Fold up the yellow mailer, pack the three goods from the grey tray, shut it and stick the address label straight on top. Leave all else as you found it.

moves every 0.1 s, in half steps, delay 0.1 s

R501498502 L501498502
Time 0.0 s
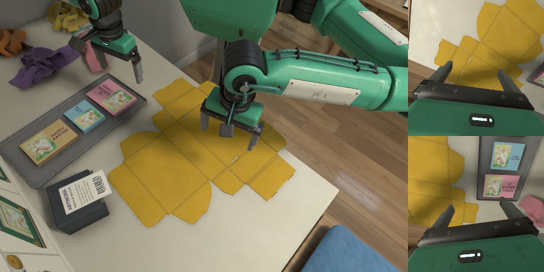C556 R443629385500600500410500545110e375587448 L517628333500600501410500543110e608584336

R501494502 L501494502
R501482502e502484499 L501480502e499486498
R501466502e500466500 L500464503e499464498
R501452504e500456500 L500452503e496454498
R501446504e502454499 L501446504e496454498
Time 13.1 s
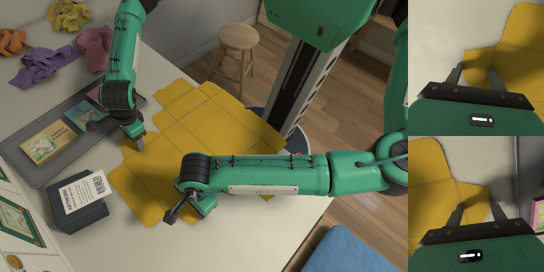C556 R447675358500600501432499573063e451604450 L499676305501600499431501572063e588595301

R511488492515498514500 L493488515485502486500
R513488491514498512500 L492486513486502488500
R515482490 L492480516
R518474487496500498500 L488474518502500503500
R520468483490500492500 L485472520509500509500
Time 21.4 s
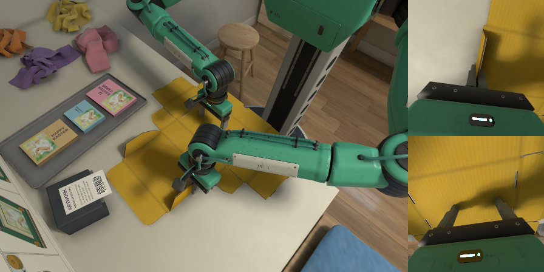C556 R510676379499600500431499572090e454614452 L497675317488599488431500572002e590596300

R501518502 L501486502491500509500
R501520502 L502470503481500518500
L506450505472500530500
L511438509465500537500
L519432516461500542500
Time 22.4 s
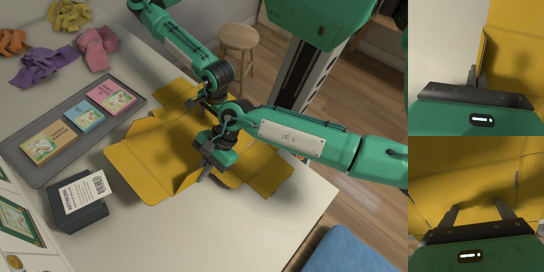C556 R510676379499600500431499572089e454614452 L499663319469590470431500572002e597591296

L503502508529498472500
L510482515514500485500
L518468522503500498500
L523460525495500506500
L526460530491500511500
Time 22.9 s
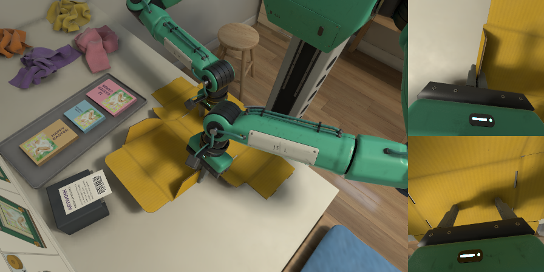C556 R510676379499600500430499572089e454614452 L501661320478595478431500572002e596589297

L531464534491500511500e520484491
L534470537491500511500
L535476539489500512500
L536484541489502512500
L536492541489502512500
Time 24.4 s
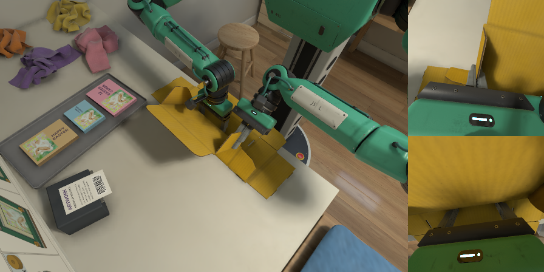C556 R510676379499600500430499572089e454614452 L525654343450571451430500572002e604596296

L503528508496502505500
hold
hold
hold
hold
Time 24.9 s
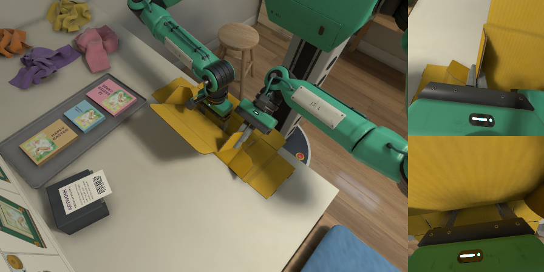C556 R510676379499600500430499572089e454614452 L526656344448569449430501572002e604598297

hold
hold
hold
hold
hold
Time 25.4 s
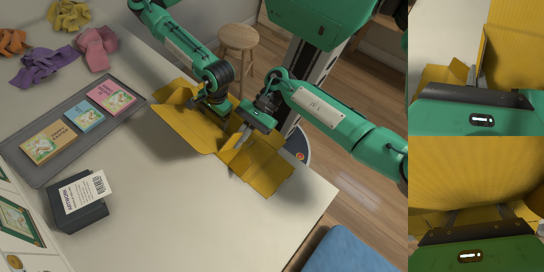C556 R510676379499600500430499572089e454614452 L526656344449569449430501572002e604598297

hold
L492510499
L483500490503502498500
L473488480510502493500
L464478469513500491500
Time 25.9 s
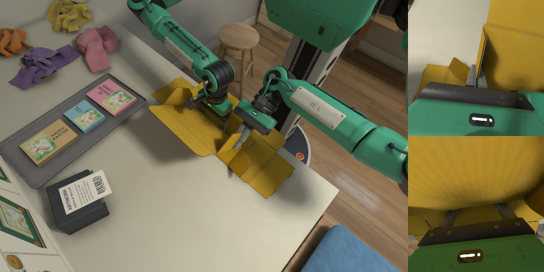C556 R510676379499600500431499572090e454614452 L524655342452574453431501572002e604596296

L457480464514500488500
R500510503 L450486457514500488500e494460492
R500504503 L448498454517500486500
R500502503 L447512452519500482500
L453522457519500479500
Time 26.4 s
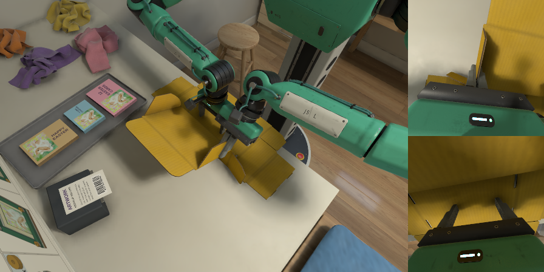C556 R510676379499600500431499572089e454614452 L512651330466588467431500572002e602586294

L471518476512500489500
L491510494503500498500
R502502503
hold
hold
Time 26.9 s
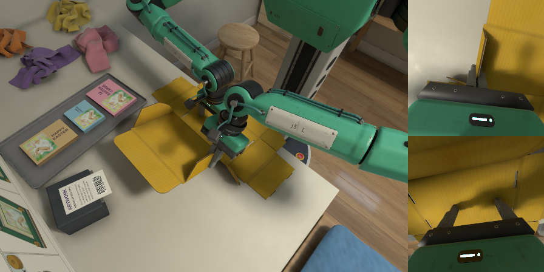C556 R510676379499600500431499572089e454614452 L508653327471592472431500572002e601585294

hold
R503500500
R504500492 L505504494
R506500481 L507504483
R510500466 L512504465
R514502454 L515502452e529490492
R518502446 L518500446
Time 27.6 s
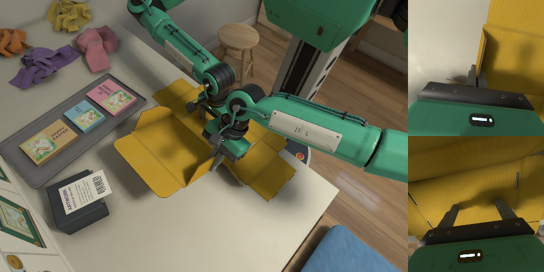C556 R511676375499600500431499572090e456615448 L509654323471592472431500572002e604585293

R518502443 L517500441
R517502441 L517498441
R517502444e524498451 L517498444
R518502448e524496454 L515498445
R514502451 L515498448
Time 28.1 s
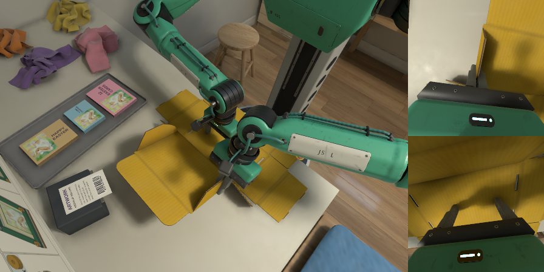C556 R516676357500600501431499572090e464615432 L514654306471591472431500572002e616583291

R511502460 L511498460
R509502474 L509498474
R505502489 L505498489
hold
hold
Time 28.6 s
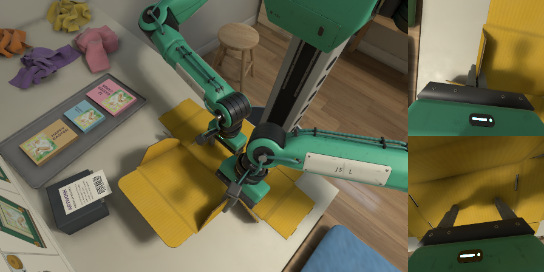C556 R518676349499600501431499572090e468615426 L516654297471591472431500572002e620582291

hold
L501498502
R500498503 L501498502500500500532
R500490503
R500486503
hold
L508472511e503484498
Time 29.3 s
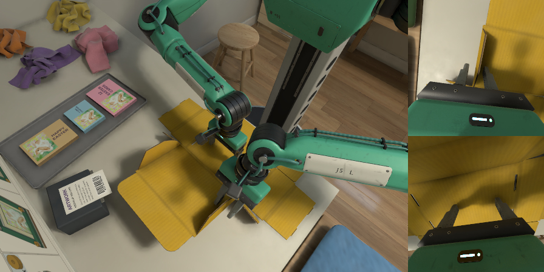C556 R518674349499600500431499572089e467614426 L516654297471591472431500572034e620582290

L522430524e518464495
L542418542498510497500e533458494
L561444559496526491500
R500496500507500493500 L574478567494540485500
R499494498518500480500 L583504573492550481500
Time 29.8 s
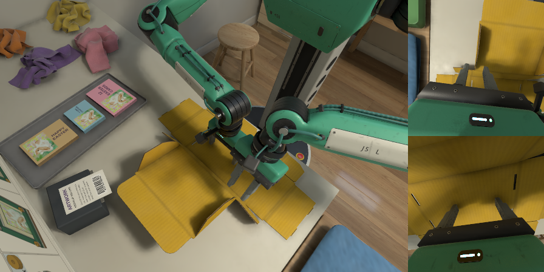C556 R518674349500600501431500572089e467614426 L527640307471592474441504581034e630574289

R496494498525500473500 L589518577491556480500e546492502
R496494501528500473500 L590520579489558478500e538492502
R496494501528500473500 L588520583491558477500e533498501
R497496500526500472500 L589522584491558477500e526502502
R497496500526500472500 L574524585492560479500e504500499
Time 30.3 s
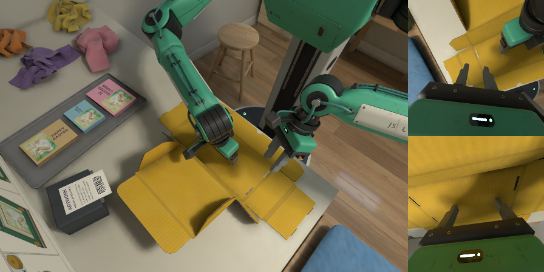C556 R517672348525594525431500572089e472615422 L551644328476595480492519598034e640573290

R497496500526500472500 L556530593495562476500e468506496
R497496500519500479500 L526534599498564477500
R498500501510500490500 L495542604501564477500
R500498503 L469546602502558479500
L454548601502552482500
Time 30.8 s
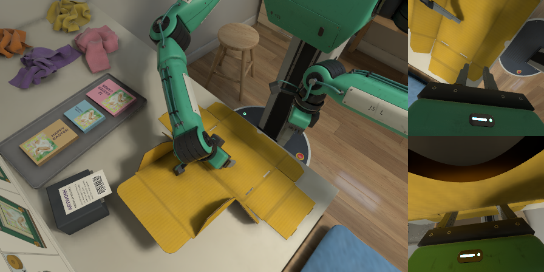C556 R517672348542582540431500572089e477616417 L560652351485598488547518587034e625576290

L445550592502538486500e357536533
L436554582503520493500e373544543
L447542557502506499500e418540536
L475518527e465518517
R501498502
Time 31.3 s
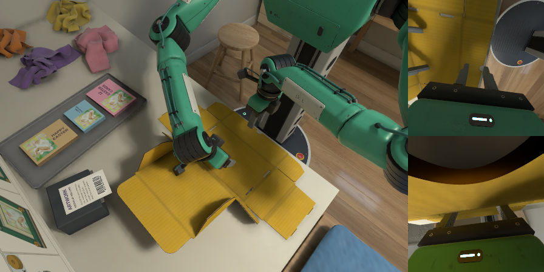C556 R517672348542582540431500572089e477616417 L545667374493599492572510569034e588587299

hold
hold
hold
hold
R500498503
hold
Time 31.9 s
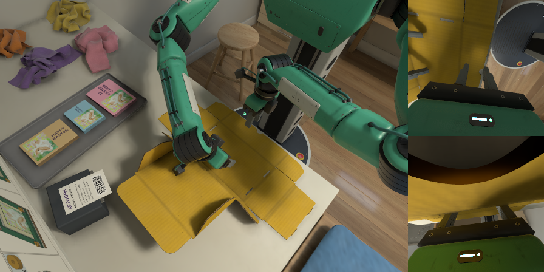C556 R517672348541582540431500572089e477616417 L545667374492599493571510569034e589587299

R500500503
hold
hold
R504504512 L500526510
R505510521498498501500 L502548516
R504512517 L502540513
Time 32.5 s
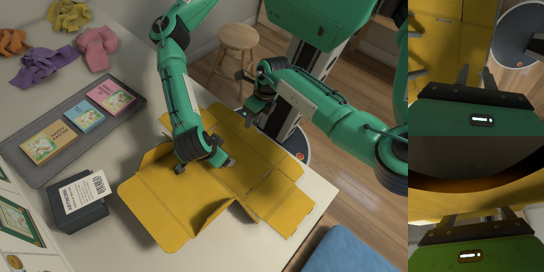C556 R517673350541582540431500572089e476617418 L545671375493599493571510569034e588589299

R505510507 L500524507
R506512505 L500516503
R507516507 L501512502
L501508502
hold
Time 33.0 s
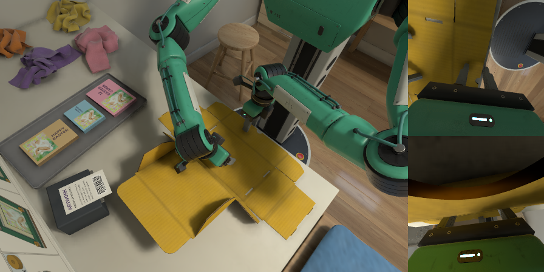C556 R517674351540582540430499572090e476618419 L545676376492599493571510569034e587594301

hold
L499502498
L497500495
L493500493
L491500491
R507516507 L491500491
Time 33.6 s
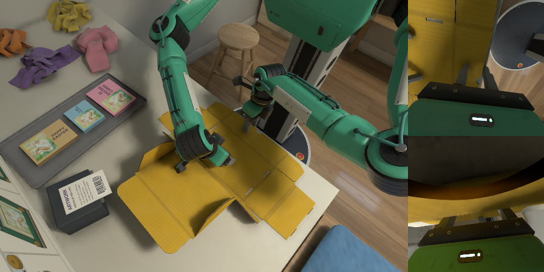C556 R517674351540582540430499572090e476618419 L544676376493600493572510569035e588594301

hold
L491500491
hold
hold
L493500493
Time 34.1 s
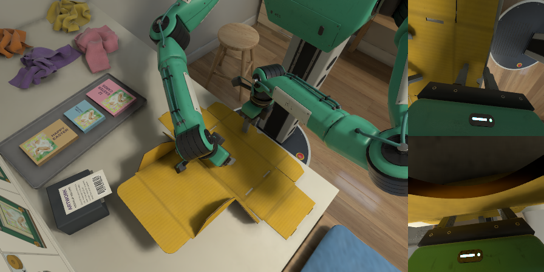C556 R517674351540583540430499572090e476618419 L544676376494600494572508569036e588594301

hold
L493496493
L493490493
L493484493
L491480491
L490476490
L489472488
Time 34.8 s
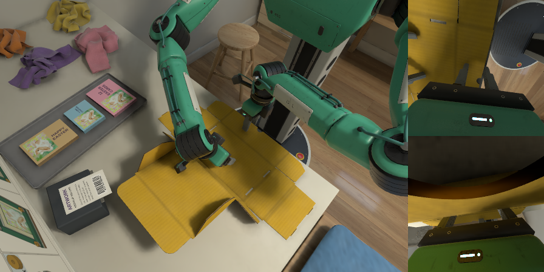C556 R517674351540583540430499572090e476618419 L544673376494600494572509569036e588592300

L485470486
L483468483
L479468481495500503500e498470494
L475468476493500507500e498466494
L473470472490500510500
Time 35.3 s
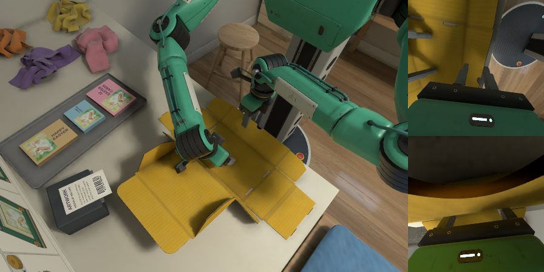C556 R517674351540583540430499572090e476618419 L541664373493599493572510569036e588585299

L469474470488498511500
L468480469486498515500
L467484467484500519500
L467492467482500520500
L467496467478498521500
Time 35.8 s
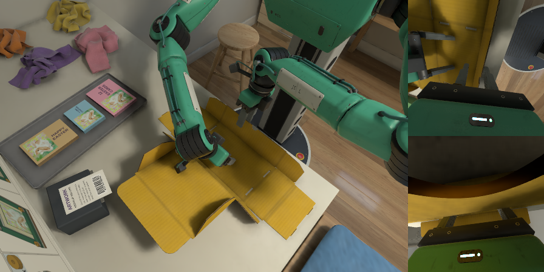C556 R517674351540583540430499572090e476618419 L535658367483597484570524567035e588580298

L467502467477498523500
L469508470476500525500
L474512474476500525500
L478514479476500525500
L480516482477500523500e481518511
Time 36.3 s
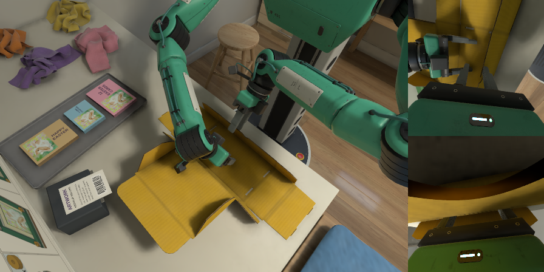C556 R517674351540582540430499572090e476618419 L527658359462585463561553559034e584582300

L480512482479500522500
L486516488483500517500
L493522493486500515500
L497522495491500511500
L499520498493500507500
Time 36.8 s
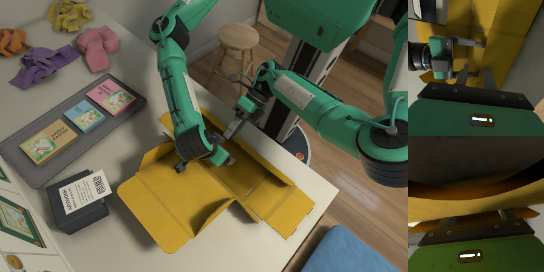C556 R517674351540582540430499572090e476618419 L523662356450571451551570550033e581586302

L500518500
hold
hold
hold
hold
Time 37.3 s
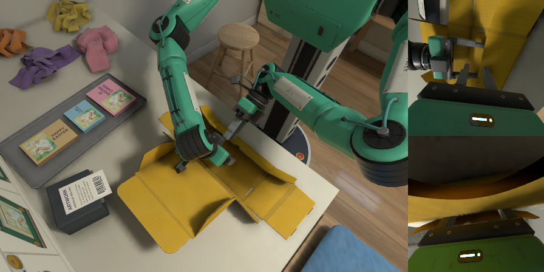C556 R517674351540582540430499572090e476618419 L523663356448569449550573548033e580589304

hold
hold
hold
hold
hold
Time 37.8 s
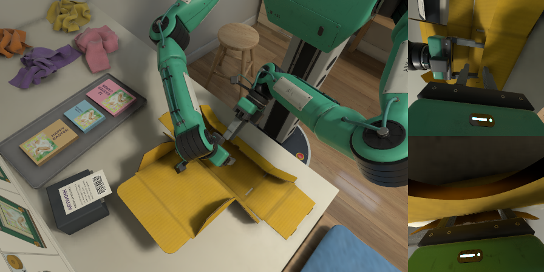C556 R517674351540582540430499572090e476618419 L523663356448569449549573548033e580589304

hold
R503504505 L538480498514500485529
R502494503 L573452495528500470500e571436455
R502490503495500503500 L592442489533500467500e598422448
R503490505486500512500 L601452490537500469500e622428451
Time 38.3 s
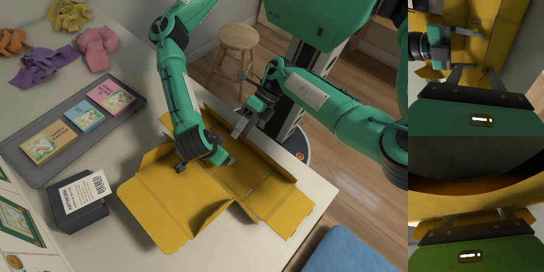C556 R517674351540582540430500572089e476618419 L533657354458581459559558556062e587583299

R505496507474500526500 L607476488541502471500
R505502507464500535500 L612496485544504472500
R505506507460500540500e468486527 L618504483544504472500
R506506505462500537500e475486520 L614506485543502474500
R503504505469500529500 L608510487540502477500
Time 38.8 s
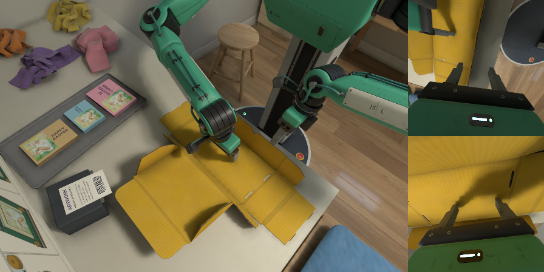C556 R519674352513598513430500571089e468615426 L563654350482598495570516569062e628569289

R502504503478500521500 L595520489535502483500
R500510503488500511500 L561544493515502497500
R500514503 L528564498494500509500e538544512
R497514502 L508574501484500516500e513556508
R497516502 L498568497481500518500
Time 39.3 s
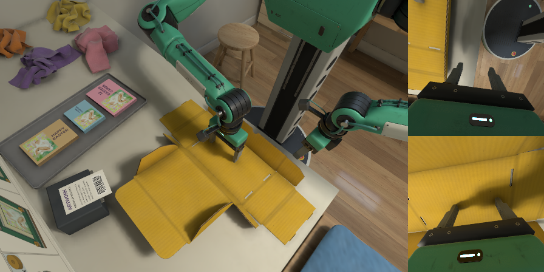C556 R519676352499600500430500571089e466614428 L580667348484598508572506569062e658576295

L485536464479500522500
R498516501 L470502433479500522500
L464486442486500515500
L460484467
L455486485
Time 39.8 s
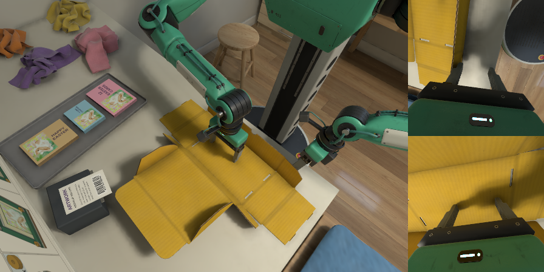C556 R519676352499600500430499571089e467615428 L574671337470595495570526567061e662578296

L451488496
L448488510e437500483
L451490520e437502483
L458494527e440508488
L469496532e448512492
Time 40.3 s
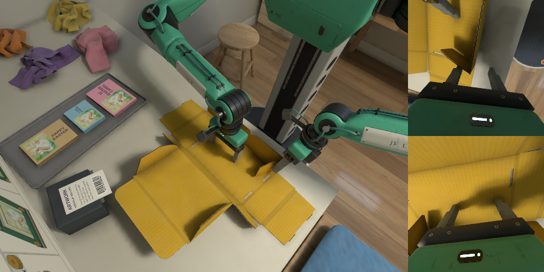C556 R519676352499600500430499572089e467615428 L562669338470595495569526567062e649578292

R500516503 L477498533e455512495
L483502534
L490502524
hold
hold
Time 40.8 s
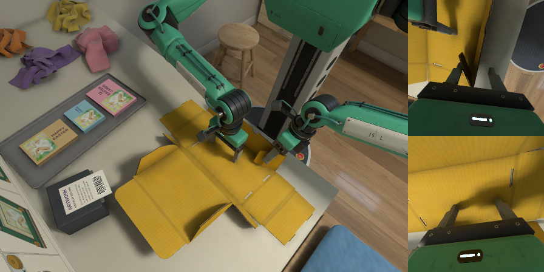C556 R519676352499600500430499572089e467615428 L557669344470595495569526567062e638581291

hold
hold
R500520503 L495504496495504503460
R500522503 L490508492493506507460
L492506496496506505471
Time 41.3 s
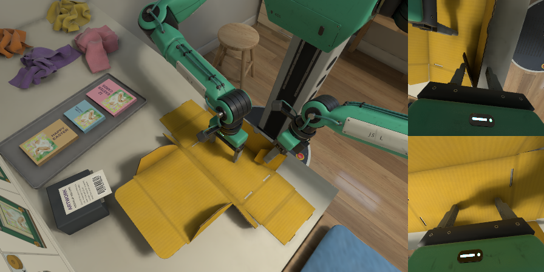C556 R519676352499600500430499572089e467615428 L556670343467594493570530565027e638582291

L497502500498502501500
hold
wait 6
L497500500
hold
hold
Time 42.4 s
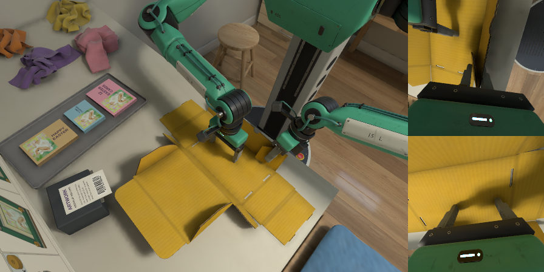C556 R519676352499600500430499572089e467615428 L556670343466594492571531564020e638582291

hold
L498500501500500500506
hold
hold
L501500502
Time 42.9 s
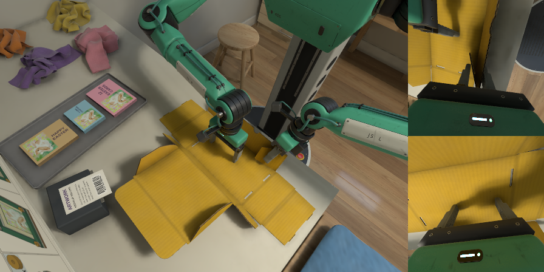C556 R519676352499600500430499572089e467615428 L555670343466594492571531564026e638582291

L510474503
L526430506
L524414488505500497500
L503432452514502492500
L481456421522502489500
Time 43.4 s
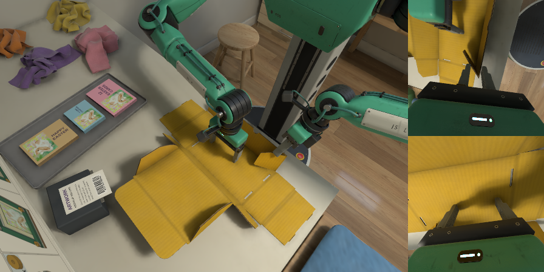C556 R519676352499600500430499572089e467615428 L559657341468594495571528564026e645576291

Re502510506 L468472405528502488500e518456505
L461480400528502488500e494468499
L457482398528500488500
L452490404525500487500
L443498413522500487500
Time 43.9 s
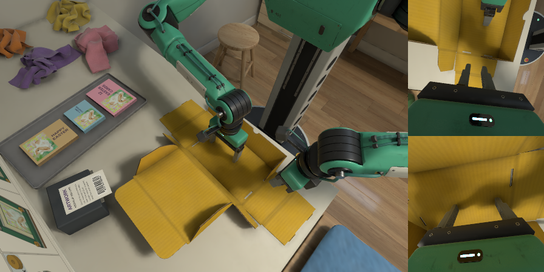C556 R519676352499600500430499572089e467614428 L549650311480595522574500568026e646566291

L434504414521500485500
L431508419518500485500e395516491
L428510419517500486500e383516497
L426514420516500484500
L440530442512498486500
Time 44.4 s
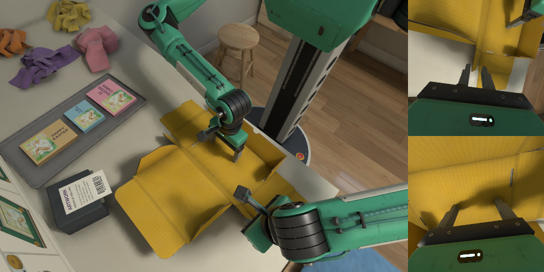C556 R519676352499600500430499572089e467615428 L529653287493591540572477565026e617571290

L462556485507498493500
R500522503 L482574515502500496500
L495578531e473536510
L519562538
L559528539495498503500
